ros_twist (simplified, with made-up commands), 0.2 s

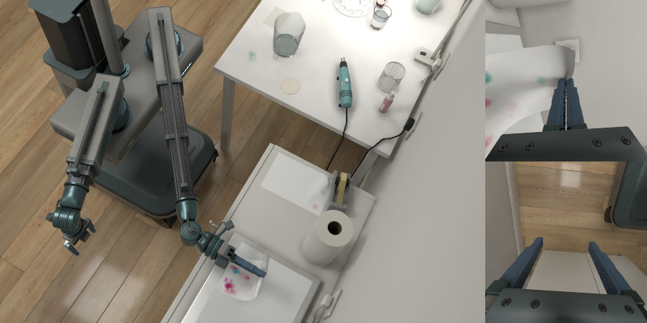R 197 -570 717, 0 0 -100, 0 100 0, 80. L 776 -424 949, 100 1 -3, 3 0 100, 2. Camera 811 -786 2423, -16 40 -90, 87 49 6

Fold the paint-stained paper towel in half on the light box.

right_twist: {linear: {x: 0.000, y: 0.000, z: 0.000}, angular: {x: 0.00, y: 0.00, z: 0.00}}
right_gripper: {position: 0.080}
left_twist: {linear: {x: 0.086, y: -0.001, z: -0.045}, angular: {x: 0.00, y: 0.14, z: 0.01}}
left_gripper: {position: 0.000}
